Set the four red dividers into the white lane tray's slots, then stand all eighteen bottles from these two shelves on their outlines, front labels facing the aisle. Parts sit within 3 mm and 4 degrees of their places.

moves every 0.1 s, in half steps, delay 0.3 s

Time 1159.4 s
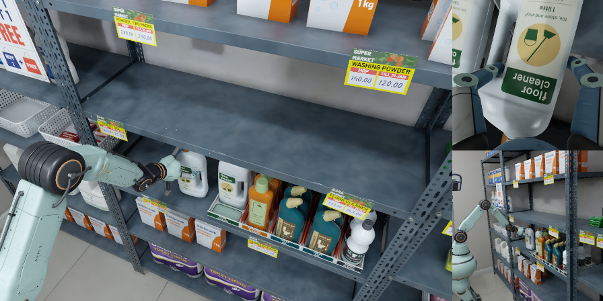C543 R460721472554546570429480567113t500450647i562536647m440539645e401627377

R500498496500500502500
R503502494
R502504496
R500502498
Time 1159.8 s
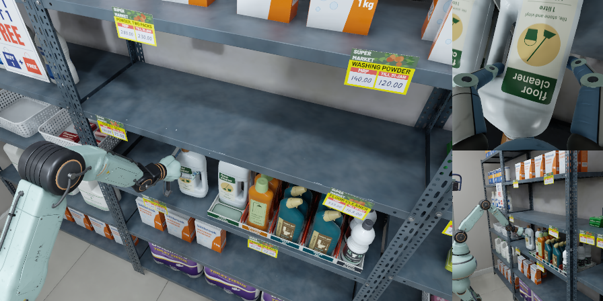C543 R460721472554546570429480567113t500450647i562536647m440539645e401627377

R498500498
hold
R498498498
hold
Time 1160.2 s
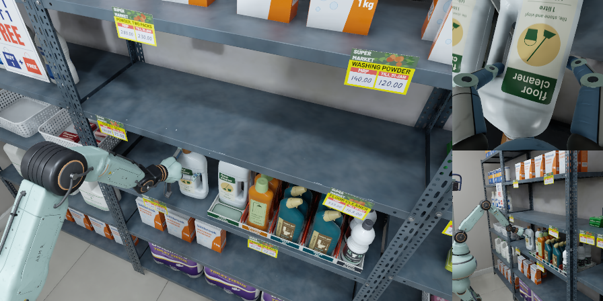C543 R460723472553547570429479567113t500450647i562536647m440539645e401628377

R498496498
hold
hold
hold
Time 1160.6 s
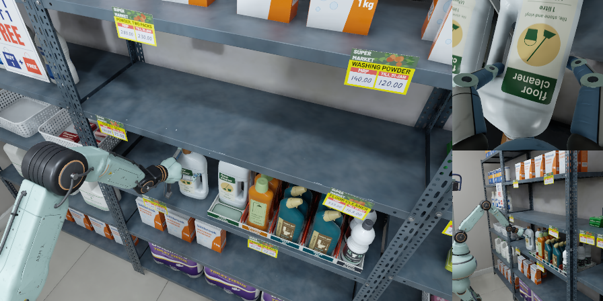C543 R460723472553547570429479567113t500450647i562536647m440539645e401628377

R498498498
hold
R498498498
R498500498
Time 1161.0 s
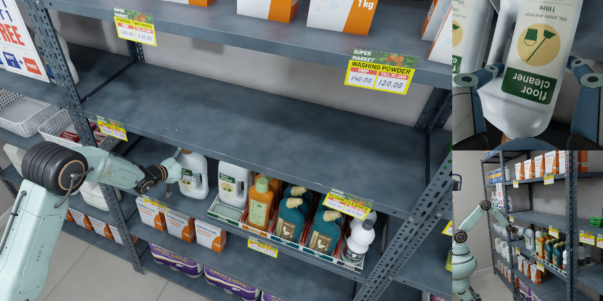C543 R460723472553547570429479567113t500450647i562536647m440539645e401628377

R498502498
R498496498
hold
hold
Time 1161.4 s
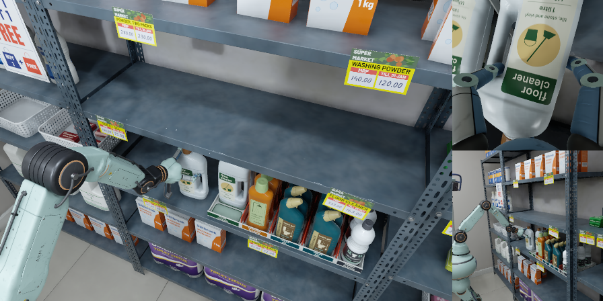C543 R460724472553547570429479567113t500450647i562536647m439538645e402628378

Rt500514498
Rt500513498
hold
hold
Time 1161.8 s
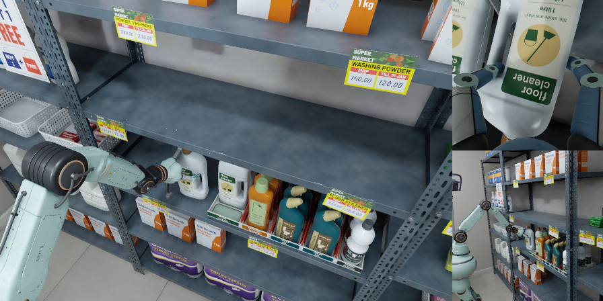C543 R460724472553547570429480567113t500450647i561537647m439538645e402628377

Rt500508499i497497501m501496501
R498498498
R498500498
hold
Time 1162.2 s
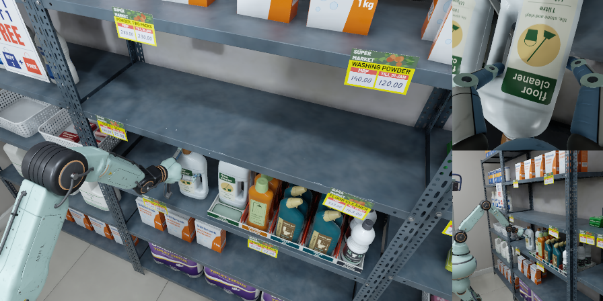C543 R460724472553547570429480567113t500450647i561537647m439538645e402628377

Rm502496501
hold
hold
R500500498i498498500
